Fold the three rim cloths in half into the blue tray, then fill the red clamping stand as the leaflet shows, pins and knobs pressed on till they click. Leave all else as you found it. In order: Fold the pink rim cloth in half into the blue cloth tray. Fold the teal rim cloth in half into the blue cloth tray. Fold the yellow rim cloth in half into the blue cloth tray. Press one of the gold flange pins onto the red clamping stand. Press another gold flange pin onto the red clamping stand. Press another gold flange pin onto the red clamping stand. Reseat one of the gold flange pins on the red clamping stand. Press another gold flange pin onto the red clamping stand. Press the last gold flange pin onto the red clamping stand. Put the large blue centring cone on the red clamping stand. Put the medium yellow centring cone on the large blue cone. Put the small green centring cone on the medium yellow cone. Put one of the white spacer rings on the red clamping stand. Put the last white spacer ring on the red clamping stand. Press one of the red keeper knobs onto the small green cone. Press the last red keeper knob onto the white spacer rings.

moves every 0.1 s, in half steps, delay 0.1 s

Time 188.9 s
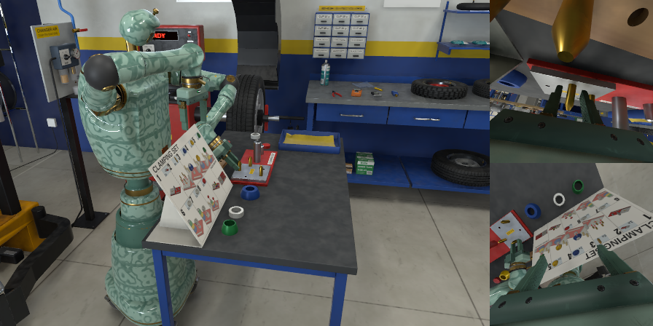C525 R456595544500600500451500413095e405542493 L494668612569571484523500597034e483590676

L500442500
L497446501499498502500
L497464503495488507500
L495484507493478512500
L492496510490474518500e500492500
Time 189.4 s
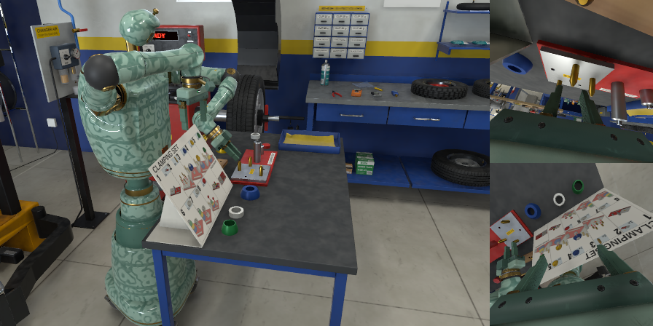C525 R456595544500600500451500413095e405542493 L494656612568572485520502598034e484583678

L490498509490472518500
L491498507489472517500
L491498507489472517500
L492496508489474517500
L491496507490474518500
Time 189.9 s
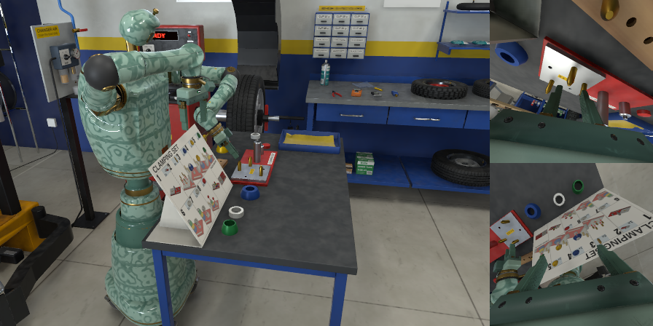C525 R456595544500600500451500413095e405542493 L491655614559580493494513599034e484582679

L491496507490472518500
L491496507490472518500
L491496507489474517500
L489496506489474517500
L489496506490472518500
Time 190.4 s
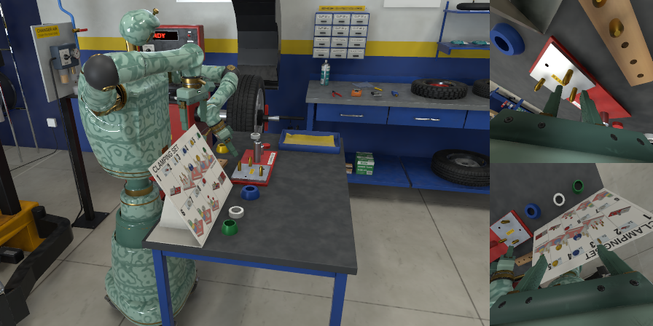C525 R456595544500600500451500413095e405542493 L489654616547588498468519593034e484581681

L489496506490472518500
L491494507489474517500
L489496506489474517500
L481500503490474518500
L472504499491474516500
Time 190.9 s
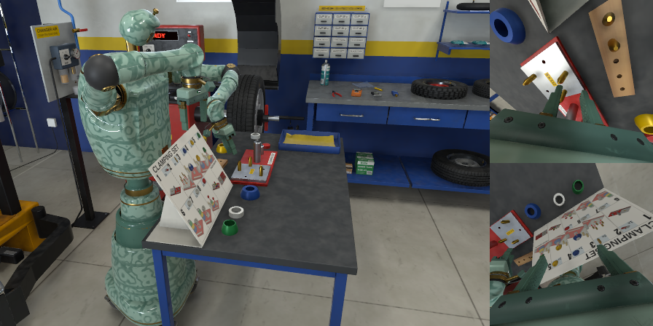C525 R456595544500600500451500413095e405542493 L486653617533594499444521580034e484580685

L468506498491474516500
L469506496489474517500
L469506496489476517500
L468506498491476516500
L467506497491476516500
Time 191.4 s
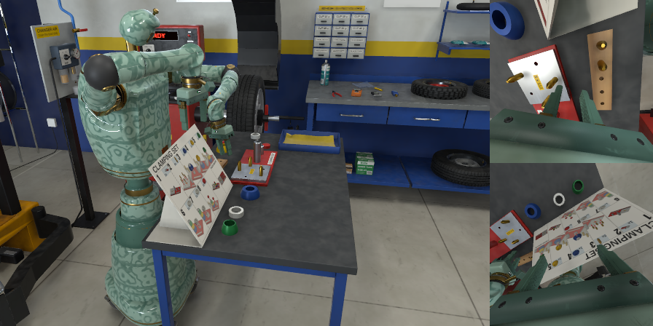C525 R456595544500600500451500413095e405542493 L479655617519598496424517563034e484581686

L469506496489474515500
L469506496489474517500
L469504496490474518500
L469504496490476518500
L469504496489476515500
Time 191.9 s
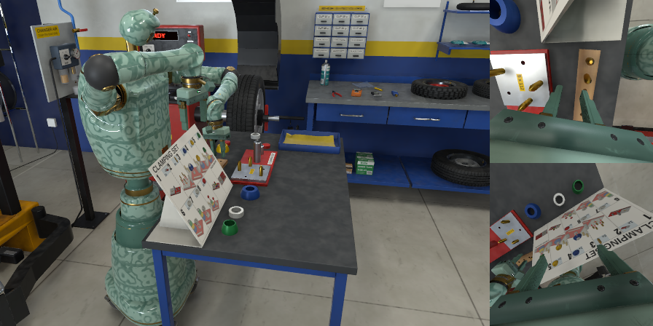C525 R457595544500600500451500413095e405542493 L471656616506599491410510542034e483584689

L469506496489476515500
L469508496491476516500
L474518494494484510500
L481526494
L489520495
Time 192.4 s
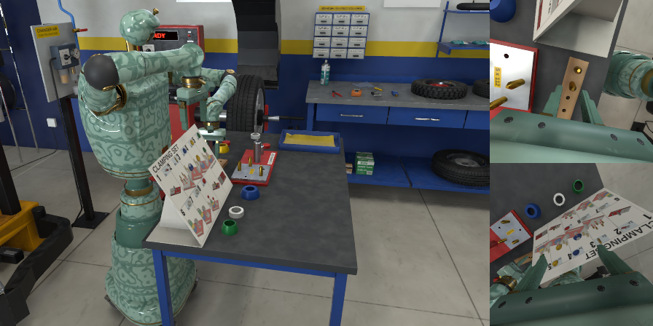C525 R456595544500600500451500413095e405542493 L464659614496599483403500523034e482588692

L496508498
hold
L499500502
hold
hold
L502518501
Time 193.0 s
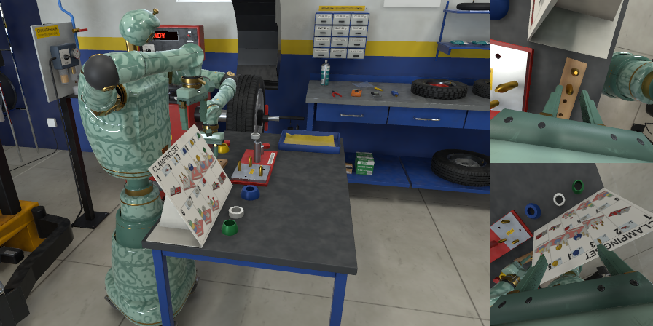C525 R456595544500600500451500413095e405542493 L462662614496598483403500522034e482590691

L504536500
L503544499
L502538501
L500522500
hold
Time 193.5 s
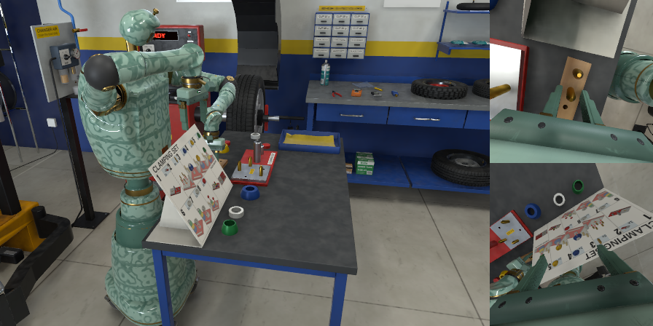C525 R457595544500600500451500413095e405542493 L463670614496599483403500523034e480596691

hold
L497500501500500500466
hold
hold
hold
